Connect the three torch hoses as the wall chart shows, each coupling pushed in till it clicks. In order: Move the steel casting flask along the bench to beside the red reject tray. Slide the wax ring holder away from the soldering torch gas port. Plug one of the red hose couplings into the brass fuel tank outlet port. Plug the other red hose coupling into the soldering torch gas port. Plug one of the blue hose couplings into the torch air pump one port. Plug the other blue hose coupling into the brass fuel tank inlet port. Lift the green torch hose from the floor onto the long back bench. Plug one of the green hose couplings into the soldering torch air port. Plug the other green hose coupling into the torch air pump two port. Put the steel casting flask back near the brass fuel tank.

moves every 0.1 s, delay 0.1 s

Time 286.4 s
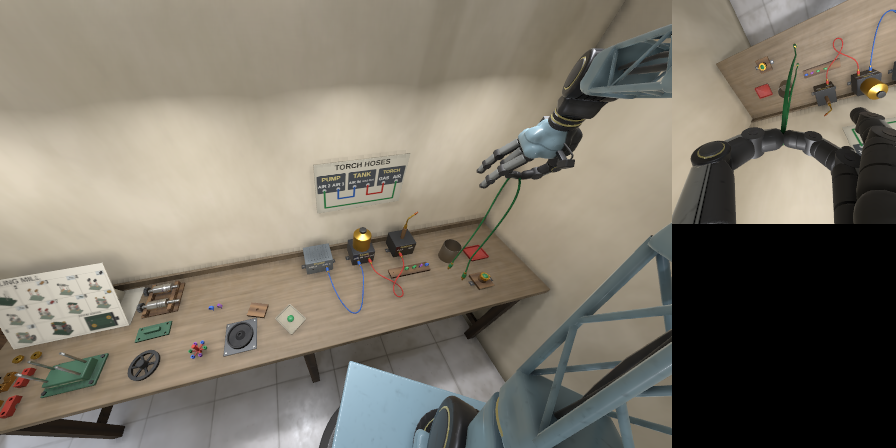C545 R636591392513596524402508520000t500488659i530595676m500508661r470594676e573507275 E515545

hold
hold
hold
hold
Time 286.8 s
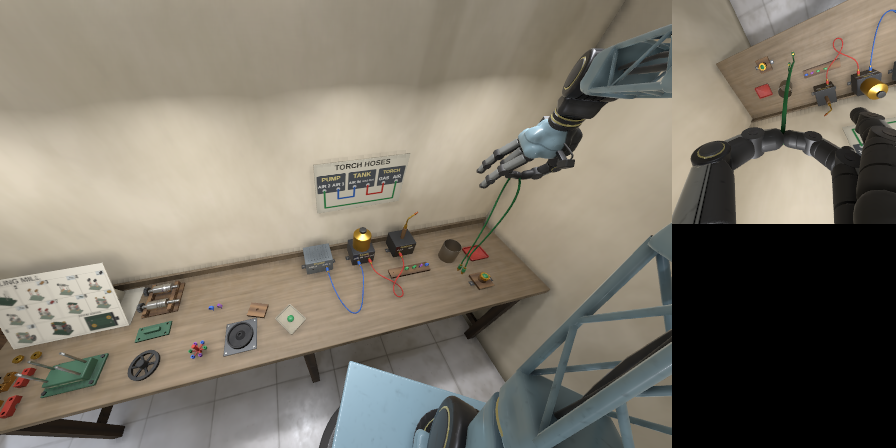C545 R636591392513596524402508520000t500488659i530595676m500508661r470594676e573507275 E515545

hold
hold
hold
hold
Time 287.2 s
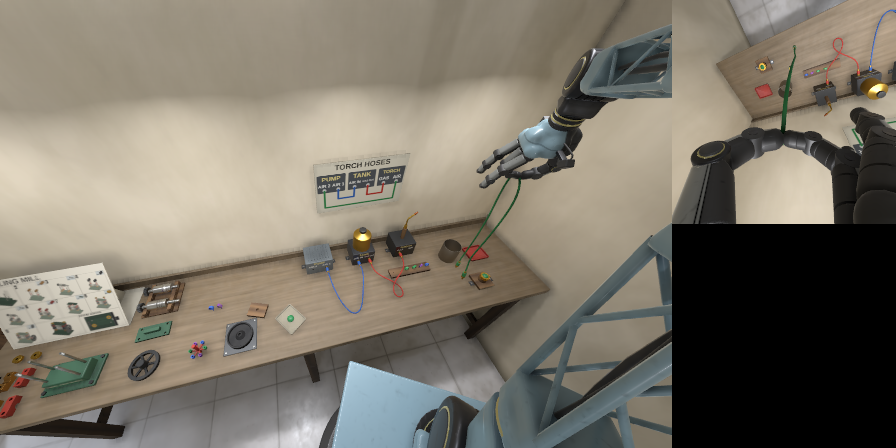C545 R636591392513596524402508520000t500488659i530595676m500508661r470594676e573507275 E515545

hold
hold
hold
hold
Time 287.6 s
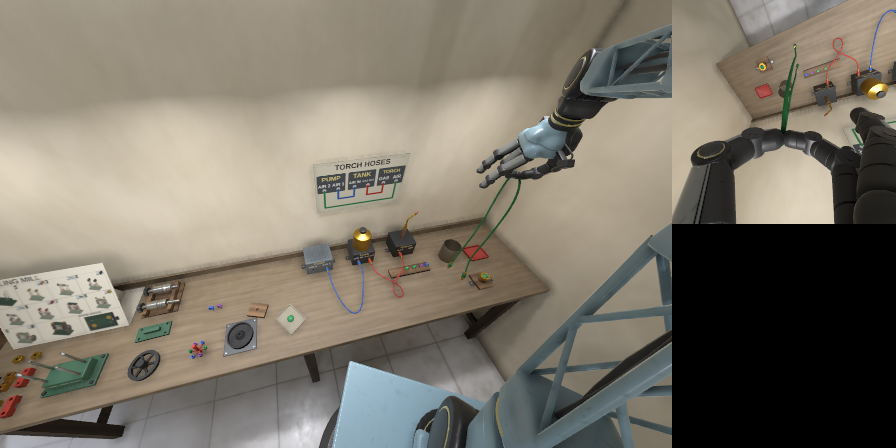C545 R636591392513596524402508520000t500488659i530595676m500508661r470594676e573507275 E515545

hold
hold
hold
hold
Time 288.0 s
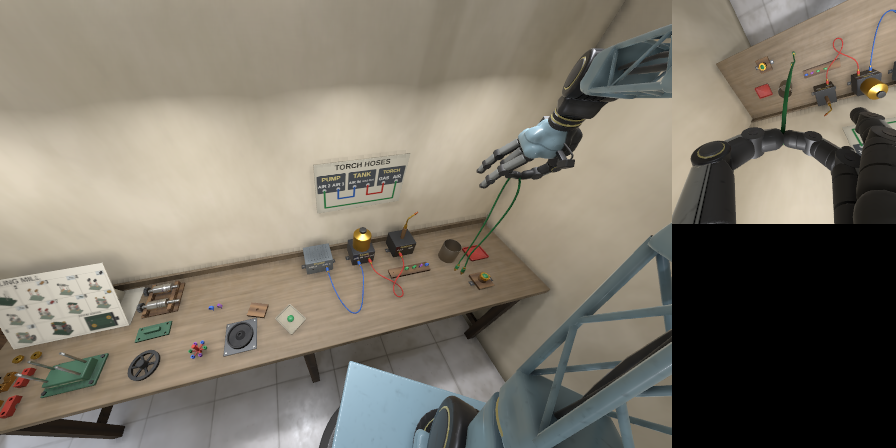C545 R636591392513596524402508520000t500488659i530595676m500508661r470594676e573507275 E515545

hold
hold
hold
hold
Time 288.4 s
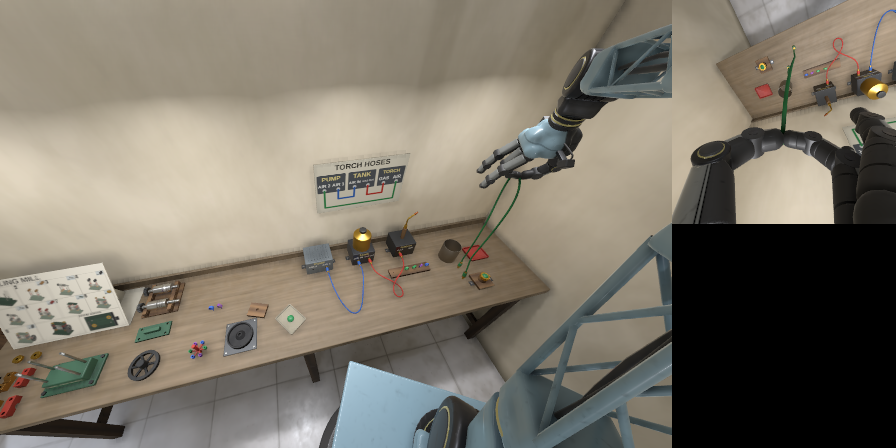C545 R636591392513596524402508520000t500488659i530595676m500508661r470594676e573507275 E515545

hold
hold
hold
hold
